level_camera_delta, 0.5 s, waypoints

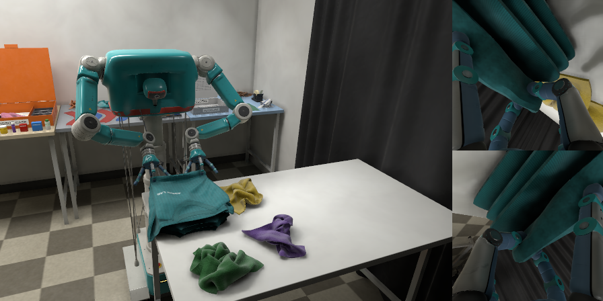R -308 727 1349, 29 65 -70, 25 -76 -60, 3, tips 0 -10 120, 83 0 119, 0 6 118, -83 0 119. L -97 727 1432, 27 65 -71, -24 76 60, 3, tips 0 8 119, 85 0 118, 0 -8 119, -76 0 122. Base. Camera 1615, 1 39 92, 100 -3 0

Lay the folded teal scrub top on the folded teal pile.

R499505503499500500497t500517488i501500499m500478484r499500499 L498504504500500500497t500485489i500500500m500523482r500500500 B500500500
